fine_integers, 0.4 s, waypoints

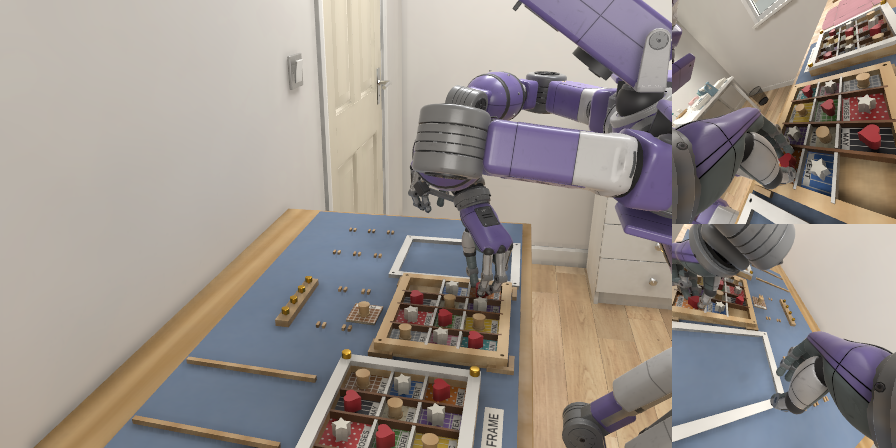R 453 -134 105, 0 0 -100, 64 77 0, 27, tips 15 26 125, 24 68 126, 6 68 126, -10 40 66. L 334 100 42, 2 2 -100, 63 -77 -1, 18, tips 15 -29 124, 25 -62 126, 7 -63 125, -10 -44 56. Base. Camera 289 1052 531, 29 -89 -37, -96 -29 -5
45265,-13411,10521,-10658,-29544,-23,2695,1535,2600,12472,2375,6769,12589,642,6822,12555,-998,4014,6601,33399,10016,4192,-29431,-10484,-374,1813,1491,-2925,12428,2467,-6223,12568,682,-6252,12505,-992,-4355,5596,0,0,0

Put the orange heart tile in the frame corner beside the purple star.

45266,-13410,10521,-10656,-29544,-24,2721,1525,2611,12472,2372,6772,12588,640,6829,12552,-1000,4042,6559,33792,10205,6863,-28966,-11687,-353,2842,1490,-2502,12428,2431,-6878,12557,684,-6898,12498,-992,-4155,5996,0,-19,-1
